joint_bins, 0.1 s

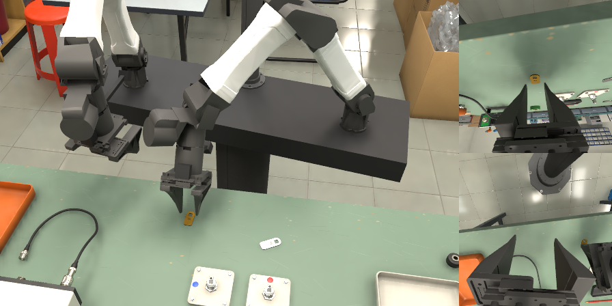R joints 17 20 97 64 87 20, 348 -186 108, -4 5 -100, 6 100 4, 75. L joints 47 36 96 26 119 48, 412 -5 25, 58 8 -81, -12 99 1, 34. Camera 970 266 792, -68 -22 -70, -30 95 0

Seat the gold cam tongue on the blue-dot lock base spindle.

128 128 128 128 128 128 255 128 130 129 125 128 128 115
